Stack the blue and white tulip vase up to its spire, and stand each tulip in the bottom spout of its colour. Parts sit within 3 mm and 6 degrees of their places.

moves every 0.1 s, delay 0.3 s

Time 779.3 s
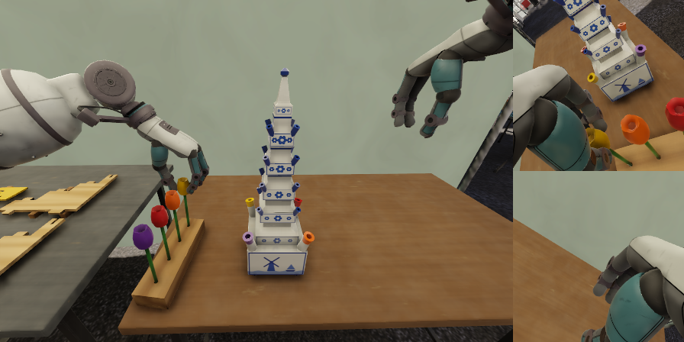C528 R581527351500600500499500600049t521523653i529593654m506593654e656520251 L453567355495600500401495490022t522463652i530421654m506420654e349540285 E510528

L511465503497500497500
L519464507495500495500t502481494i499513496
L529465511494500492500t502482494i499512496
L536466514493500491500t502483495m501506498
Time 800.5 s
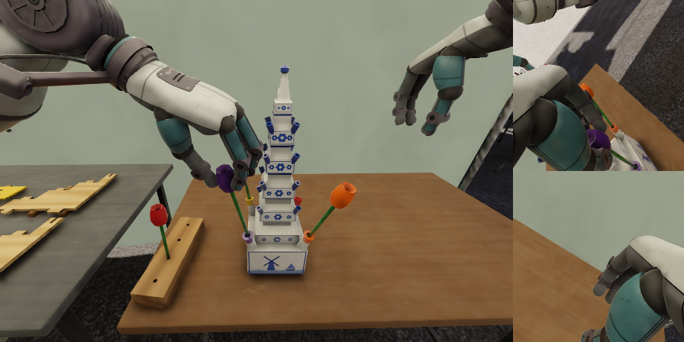C528 R581525351500600500499500600049t521523653i529593654m506593654e656519251 L488539316519596520403516518022t521464653i530421654m505421655e352530288 E510528

L502508501t500492498i500504499m500504499e498499498
L501506501t500497500i500501500m500501500e498500498
L501503501t501500500i500499500m499500500e498501499
Lt500501500m500499500
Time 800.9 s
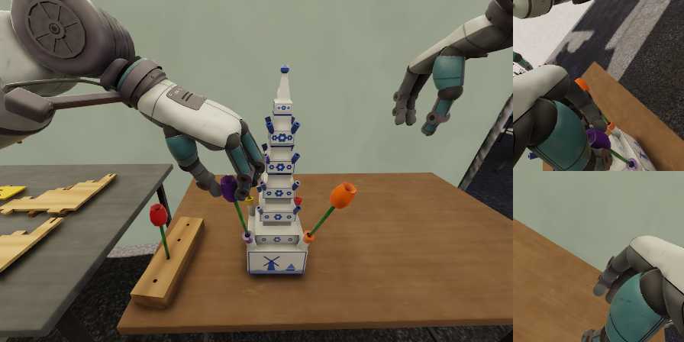C528 R581525351500600500499500600049t521523653i529593654m506593654e656519251 L489544317519596519403516518023t521464653i530422654m506421655e352532288 E510528

Li500499500
Lt500501500i500499500m500499500
L500501500t500503500i500497500m500497500
Lt500507500i499492500m500492499
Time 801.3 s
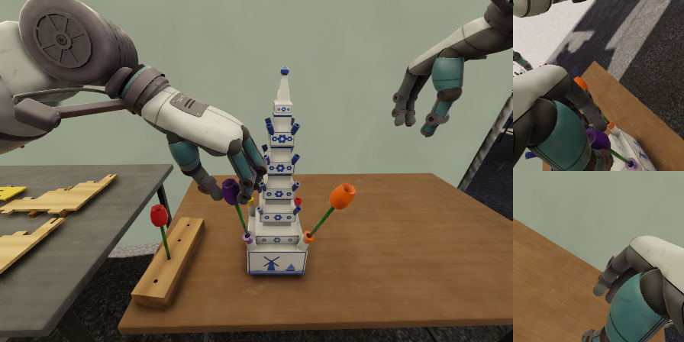C528 R581526351500600500499500600049t521523653i529593654m506593654e656520251 L490546318519596520403516518026t521466653i530420654m505420655e352533288 E510528

Lt500509500i499490500m500490499
Lt500510500i500489500m501489500
Lt500506500i500493500
L500499500
